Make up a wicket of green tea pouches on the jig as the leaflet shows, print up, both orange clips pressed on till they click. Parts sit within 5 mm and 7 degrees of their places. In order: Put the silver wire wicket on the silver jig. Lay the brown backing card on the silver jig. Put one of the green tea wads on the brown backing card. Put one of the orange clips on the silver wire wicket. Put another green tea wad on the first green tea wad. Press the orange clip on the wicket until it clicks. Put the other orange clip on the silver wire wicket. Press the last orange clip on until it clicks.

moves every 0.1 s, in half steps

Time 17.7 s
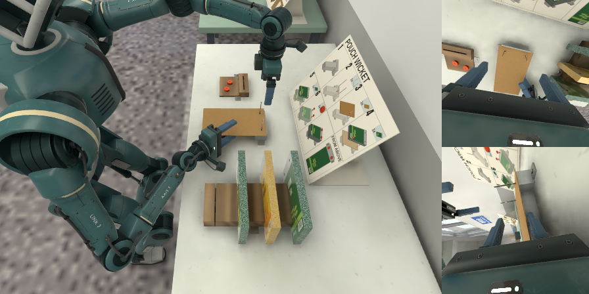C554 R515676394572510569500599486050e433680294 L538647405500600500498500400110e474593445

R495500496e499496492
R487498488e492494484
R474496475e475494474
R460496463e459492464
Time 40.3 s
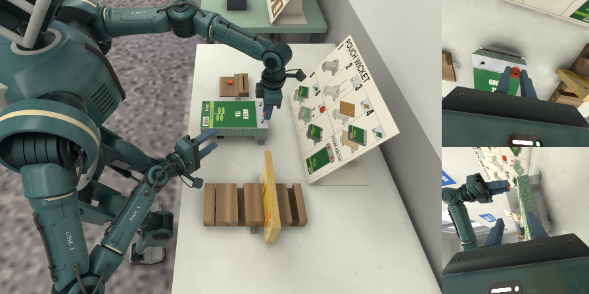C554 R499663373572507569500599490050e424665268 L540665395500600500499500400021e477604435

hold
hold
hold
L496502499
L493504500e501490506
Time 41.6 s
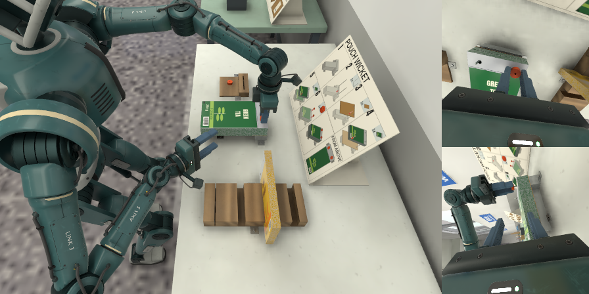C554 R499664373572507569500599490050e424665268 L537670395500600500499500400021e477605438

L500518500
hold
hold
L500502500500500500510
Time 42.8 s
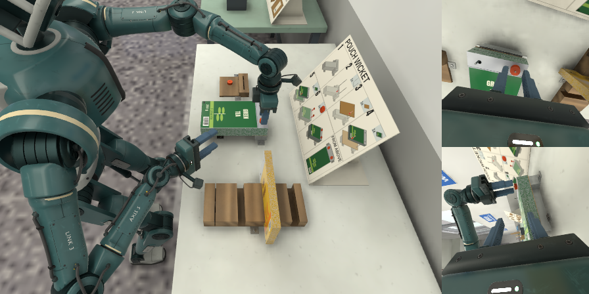C554 R499664373572507569500599490050e424665268 L537669395500600500498500400030e477605438

hold
L500500500
L500500500500500500482
hold
hold
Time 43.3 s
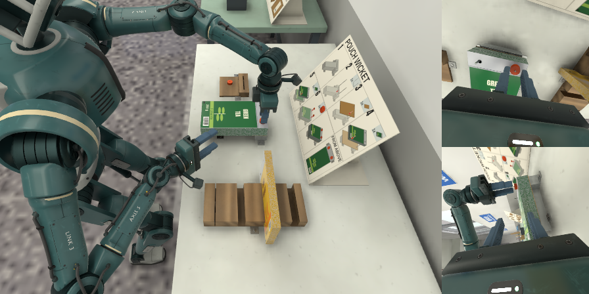C554 R499664373572507569500599490050e424665268 L537669395500600500498500400019e477604438

hold
hold
hold
L500506500
L500516500
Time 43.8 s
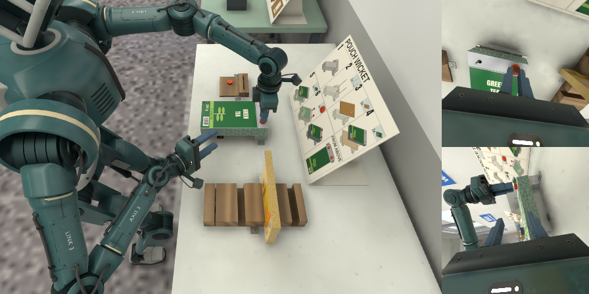C554 R499664373572507569500599490050e424665268 L537669395500600500499500400012e477605438

L500522500
L500524500
L500528500
L499528502
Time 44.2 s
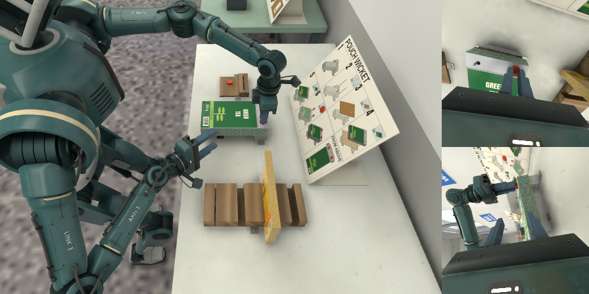C554 R498663373572507569500599490050e424665268 L537671395501600500499500400012e477606438

hold
hold
L499518502
L499506502
L499482502
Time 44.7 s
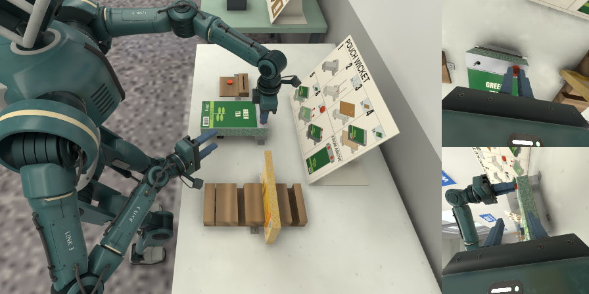C554 R499664373572507569500599490050e424665268 L537670395500600500498500400012e477606438

L497460508
L487458538e494466548
L475476576e486468589
L470496600e477480608
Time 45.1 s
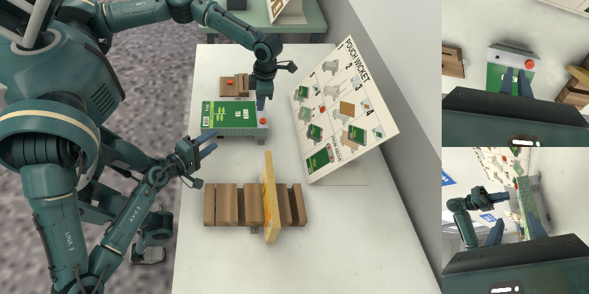C554 R499664373572507569500599490050e424665268 L534664406500600500499500400012e475600448

L466508605498500499520e471492608
L464518605e466500602
L465522604e463502590
L465528604500502503500e460508580
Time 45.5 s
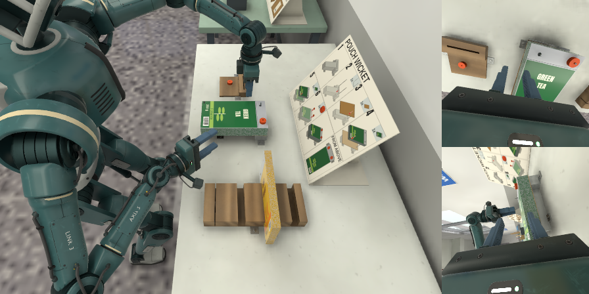C554 R499664373572507569500599490050e424665268 L526668428501600499498499400032e467599471

L466532602e456512575
L464538601502500501500e452514571
L464542598e453514562
L464546598e452516557
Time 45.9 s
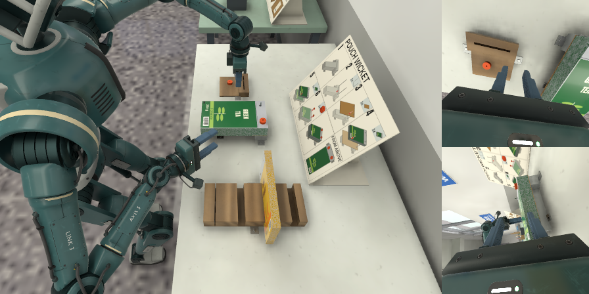C554 R499664373572507569500599490050e424665268 L518676450500600500498500400032e457602486

L466546595502500501500
L470546583
L476540565
R500500500 L486532535
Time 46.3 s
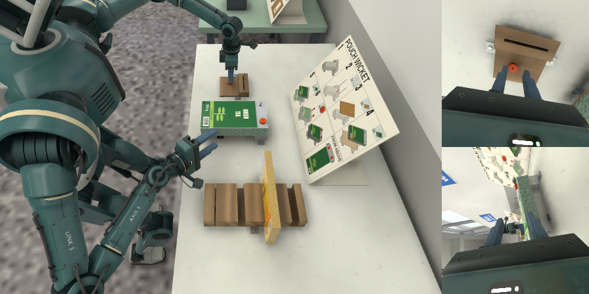C554 R499664373572507569500599490050e424665268 L512685466499600500498500400032e448606495

L497524510
L502516501
L500508500
L500504500
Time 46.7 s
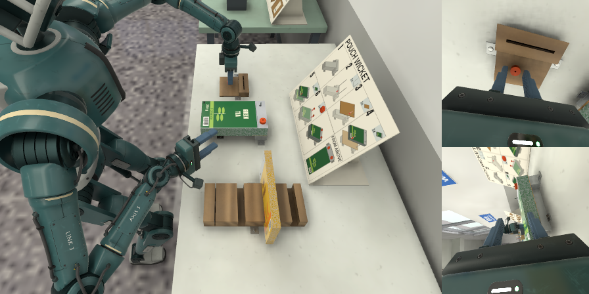C554 R499664373572507569500599490050e424665268 L512688466499600501498500400032e448608495

hold
hold
hold
L500504500
L500510500
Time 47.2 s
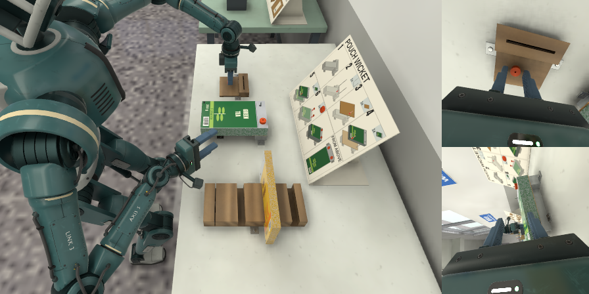C554 R499664373572507569500599490050e424665268 L512689466499600501498501400032e448608495

L498512499
L498512499
hold
hold
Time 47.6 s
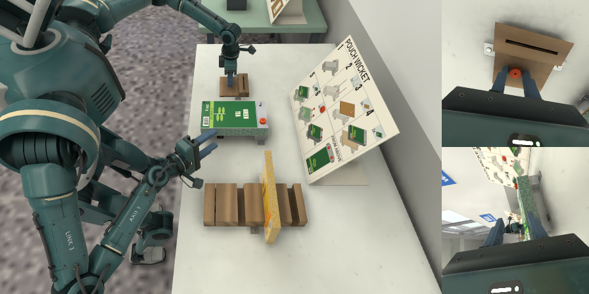C554 R499664373572507569500599490050e424665268 L512691466499600501498501400032e448609495

L500500500500500500477
hold
hold
hold
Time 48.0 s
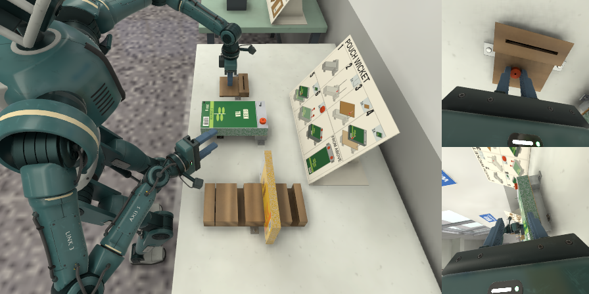C554 R499664373572507569500599490050e424665268 L512691466499600501498501400020e448609495

L500498500
L500484500
L502468497
L515458474e515476486
